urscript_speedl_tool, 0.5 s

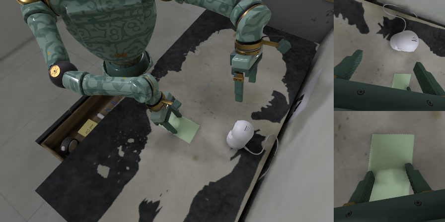R 9 697 359, 47 87 -14, -27 -1 -96, 60. L 223 520 385, 15 93 -34, -58 -20 -79, 99. Camera 1464, -3 86 51, 100 4 0

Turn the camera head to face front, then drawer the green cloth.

speedl(in_tool([0.003, 0.000, 0.003, 0.00, 0.00, 0.00]), a=5) # right
rq_move(130) # right
speedl(in_tool([0.000, 0.000, 0.000, 0.00, 0.00, 0.00]), a=5) # left
rq_move(26) # left
